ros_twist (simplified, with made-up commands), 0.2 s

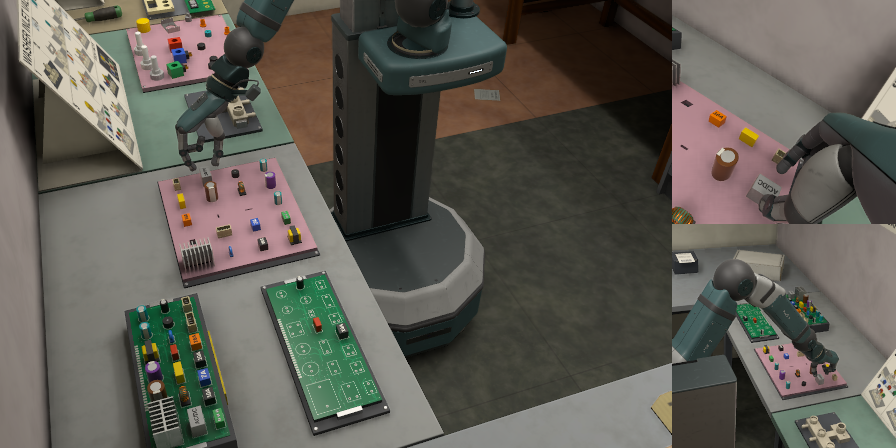R 253 -545 57, 25 -1 -97, -2 -100 1, 16, tips 15 25 124, 15 69 126, 6 43 74. Base. Camera 1404 -674 909, -70 25 -67, 34 94 0

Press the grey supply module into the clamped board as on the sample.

twist: {linear: {x: 0.008, y: 0.001, z: -0.059}, angular: {x: 0.00, y: 0.00, z: 0.00}}
gripper: {position: 0.012}
thumb: {thumb_x: -0.001, thumb_y: 0.016, thumb_z: 0.005}
index: {index_x: 0.001, index_y: -0.024, index_z: 0.004}
middle: {middle_x: 0.000, middle_y: 0.000, middle_z: 0.000}
cmd_vel: {linear: {x: 0.000, y: 0.000}, angular: {z: 0.00}}
